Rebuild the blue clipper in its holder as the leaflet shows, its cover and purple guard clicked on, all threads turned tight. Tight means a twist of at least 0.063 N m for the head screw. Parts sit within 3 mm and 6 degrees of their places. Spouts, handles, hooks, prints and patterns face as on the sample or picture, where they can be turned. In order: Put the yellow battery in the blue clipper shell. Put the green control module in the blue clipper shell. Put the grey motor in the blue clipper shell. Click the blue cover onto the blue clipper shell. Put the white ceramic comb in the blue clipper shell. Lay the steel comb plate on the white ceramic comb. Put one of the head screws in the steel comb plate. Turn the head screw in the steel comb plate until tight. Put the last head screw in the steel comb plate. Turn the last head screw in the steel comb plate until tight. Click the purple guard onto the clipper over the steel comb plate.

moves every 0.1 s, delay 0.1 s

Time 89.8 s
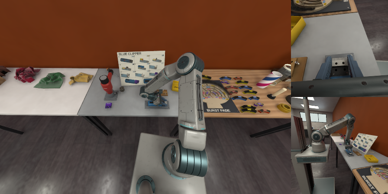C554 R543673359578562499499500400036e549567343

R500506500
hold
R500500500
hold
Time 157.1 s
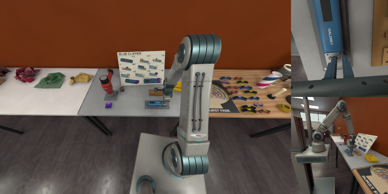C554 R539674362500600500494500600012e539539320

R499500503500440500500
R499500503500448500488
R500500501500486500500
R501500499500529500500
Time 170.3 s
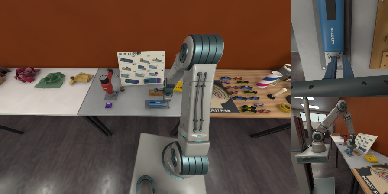C554 R539674363500600500482500598012e541539320

R500500503500442499500
R499500503500448499488
R499500501500486500500
R500500499500529501500
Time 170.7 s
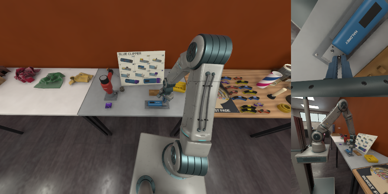C554 R539674364500600500428500569007e546539321

R500500497500555501500
R500500496500560500500
R499500496500560500500
R499500497500552500510e485499499
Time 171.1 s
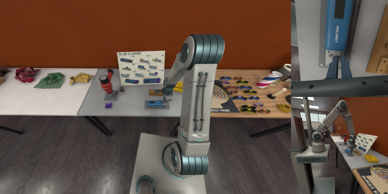C554 R539674363500600500490500599007e541539320

R499500499500514500506
R499501501500472500500
R499501502500447500500
R500500503500441500500
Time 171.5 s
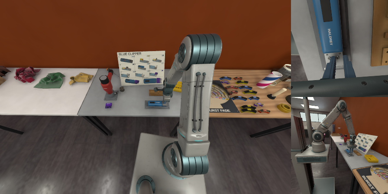C554 R539674363500600500494500600017e539539320

R500500503500441500500
R500500502500448500500
R500500501500486500487
R500500499500528500500
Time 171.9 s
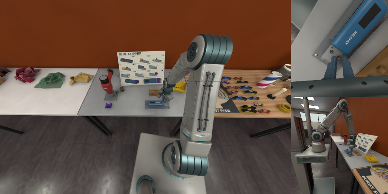C554 R539674363500600500428500569007e547539321

R500500498500554500500
R500500497500560500500
R500500497500561500500
R499500497501555500510e484499498
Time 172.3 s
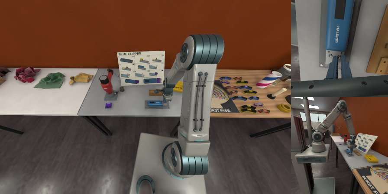C554 R539674363500600500489500599007e541539320

R499500498501530500506
R500501499500501500500
R500500501499484500500
R500500501500480500500
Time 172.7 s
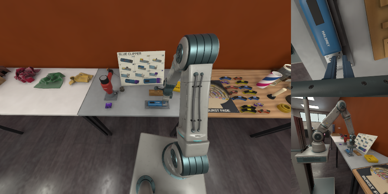C554 R539674362500600500520500598013e537539320

R501500501500480500500
R501500501500478500500
R500500502500465500500
R499500503500451500500
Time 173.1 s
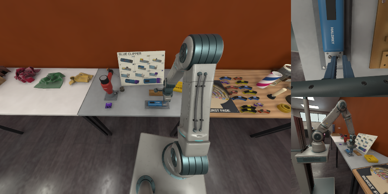C554 R539674363500600500490500599013e540539320

R499500503500443500500
R499500503500449500487
R500500500500486500500
R500500499500528500500
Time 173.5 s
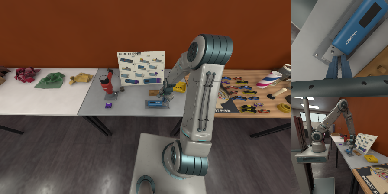C554 R538674364500600500428499569007e547539321

R501500497500554500500
R500500497500560500500
R500500497500560501500
R499499497500552501510
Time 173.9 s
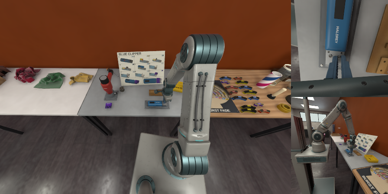C554 R539674363500600500490500600007e541539320

R499499499500514500505
R499499502500471500500e513500501
R500500502499446500500
R501500503500440500500
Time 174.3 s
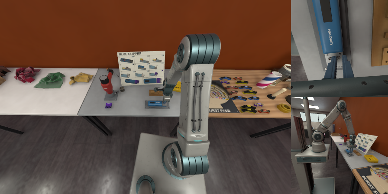C554 R539674363500600500494500600012e538539320

R499501503500440500500
R498500502500448500488
R500500501500486500500
R501500500500529500500
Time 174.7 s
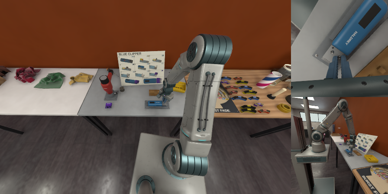C554 R538674363500600500428500569007e546539321

R501500498500555500500
R501500497500560500500e482499498
R500500497500560500500
R500500497500552500510
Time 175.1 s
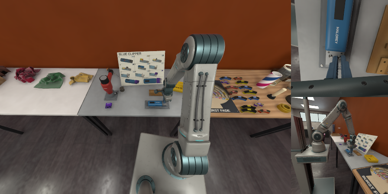C554 R539674363500600500490500600007e541539320

R500500499500514500506
R500500501500474500500
R500500502500461500500
R500500502500469500500
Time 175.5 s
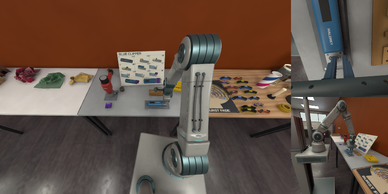C554 R539674362500600500497500600013e538539320

R500500502500477500500
R500500501500480500500
R500500501500481500500
R500500501500478500500
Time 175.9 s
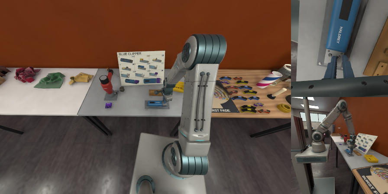C554 R539674363500600500466500594013e542539320

R500500502500465500500
R499500502500455500500
R499500502500466500500
R499500500500485500500
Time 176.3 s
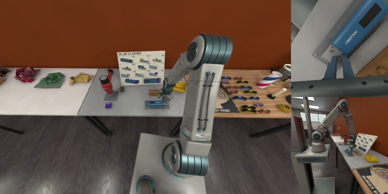C554 R538674364500600500425500566013e546539321

hold
hold
hold
R501500499500523500488
R501500498500546500500e487498499
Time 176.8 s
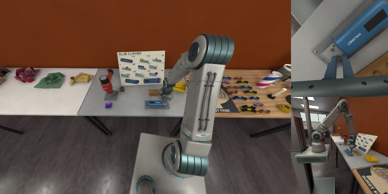C554 R538674364500600500422500562012e548539321

R501500497500559500500
R500500497500559501500
R499500497500559501500
R499500497500552500510
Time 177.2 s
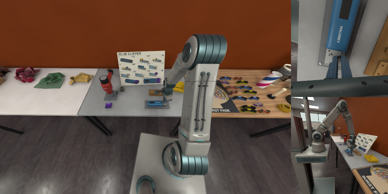C554 R539674363500600500480500598007e542539320

R499500499500514500505
R499500501500472500500
R500500503500446500500
R501499504500440500500
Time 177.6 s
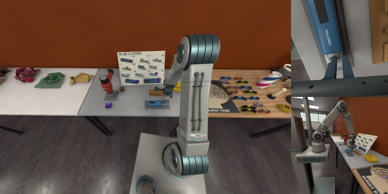C554 R539674362500600500505500600012e539539320

R499500503500440500500
R499500503500448500488e521502502
R500500501500486500500
R501500499500529500500
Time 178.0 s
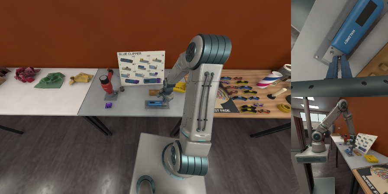C554 R538674363500600500432500573007e546539321

R501500498501554500500
R501500497501560500500
R500500497500560500500
R500500497500552500510
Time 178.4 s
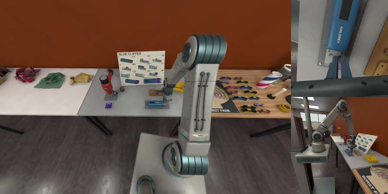C554 R539674363500600500480500598006e541539320

R500500499500514500506
R500500501500472500500
R500500502500446500500e523501501
R500500504500440500500
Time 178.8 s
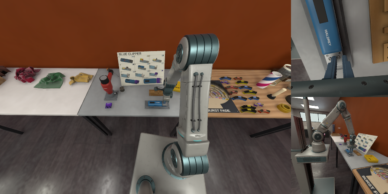C554 R539674362500600500505500600012e538539320

R499500504500440500500
R499500503500448500488
R500500500500486500500
R501500499500528500500
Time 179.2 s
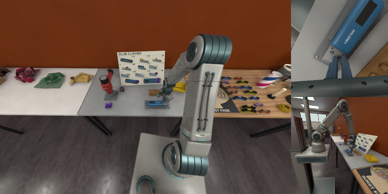C554 R538674364500600500432500573007e547539321

R501500498500554500500
R500500497500560500500
R500500497500560500500
R499500497500555500510
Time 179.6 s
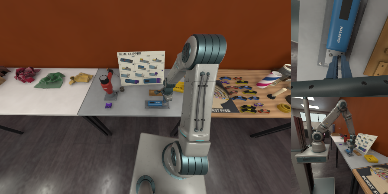C554 R539674363500600500480500598007e541539320

R499500498500529500505
R500500500500501500500
R500500500500483500500
R501500501500480500500e511500501
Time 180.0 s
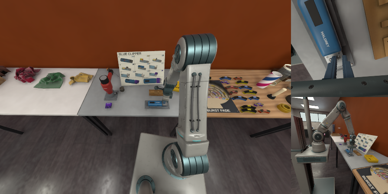C554 R539674362500600500524500597012e536539320

R500500501500480500500
R500500501500477500500
R500500502500465500500
R500500503500451500500
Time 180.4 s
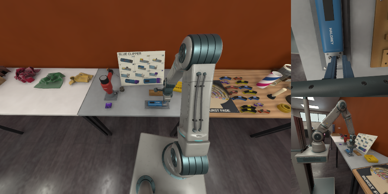C554 R539674363500600500495500600012e540539320

R500500503500443500500
R499500502500448500488
R499500501500486500500
R500500499500528500500
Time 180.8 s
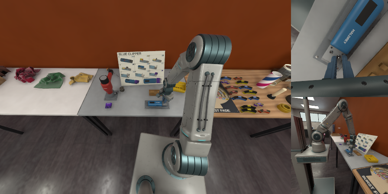C554 R539674364500600500428500569007e547539321

R501500498500554500500
R500500497500560500500e482498498
R500500497500561500500
R499500497500552500510
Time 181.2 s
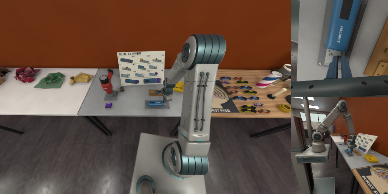C554 R539674363500600500480500598007e541539320

R499500499501514500505
R499500501500472500500
R500500502500446500500
R500500503500440500500
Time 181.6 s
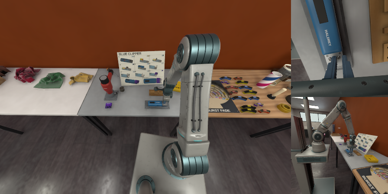C554 R539674362500600500505500600012e539539320

R500500503500440500500
R499500502500448500488
R500500501500486500500
R500500499500529500500
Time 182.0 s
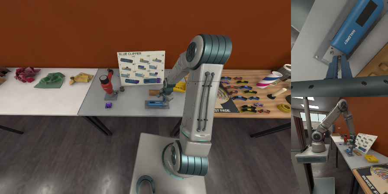C554 R539674364500600500432499573007e547539321

R501500498500554500500e483498499
R501500497500559500500
R500500497500560501500
R499500497500555501510
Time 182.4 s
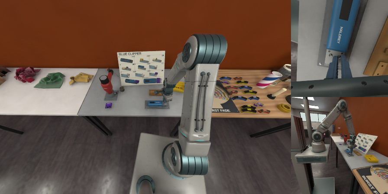C554 R539674363500600500480500598007e541539320

R499500498500529500505
R500500500499500500500
R500500500499483500500
R501500501500480500500
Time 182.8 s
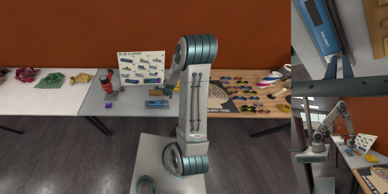C554 R539674362500600500523500597012e536539320

R500500501500480500500
R500500501500478500500
R500500502500465500500
R500500502500451500500
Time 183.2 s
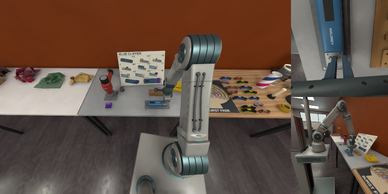C554 R539674363500600500495500600012e539539320

R499499503500443500500e523502501
R499500503500445500500
R499500502500463500500
hold
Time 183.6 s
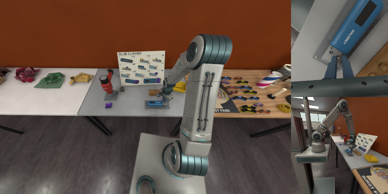C554 R538674364500600500431500572012e547539321

hold
hold
R501500498500523500488
R502500497500545500500
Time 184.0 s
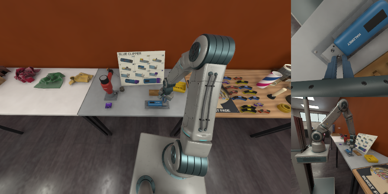C554 R538674364500600500422500562012e548539321

R500500497500559500500
R500500497500560500500
R499500497500560501500
R499500497500554501510
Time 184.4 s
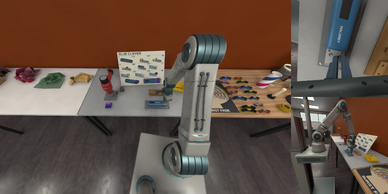C554 R539674363500600500480500598007e541539320

R499500499500529500506
R499500499500501500500
R499500500500484500500e509500501
R500500501500480500500
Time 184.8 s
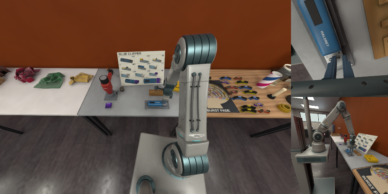C554 R539674362500600500523500597013e536539320

R501500501500480500500
R500500501500477500500
R500500502500465500500
R500500503500451500500
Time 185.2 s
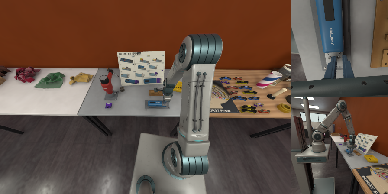C554 R539674362500600500495500600013e540539320

R499500503500443500500
R499500502500448500487
R500500501500486500500
R500500499500529500500
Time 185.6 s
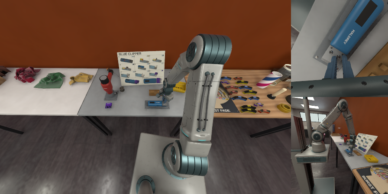C554 R539674363500600500432500573007e547539321

R500500497500555500500
R500500497500557500500e483499498
R500500500500500500500
hold
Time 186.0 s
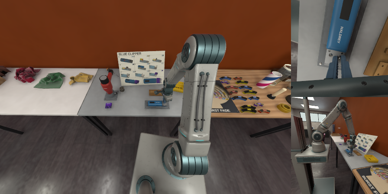C554 R539674363500600500478500598007e541539320

hold
hold
hold
hold
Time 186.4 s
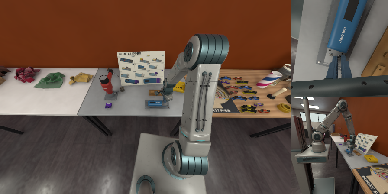C554 R539674363500600500460500592007e544539320

R500500500500500500510
R500500500500500500505
hold
hold
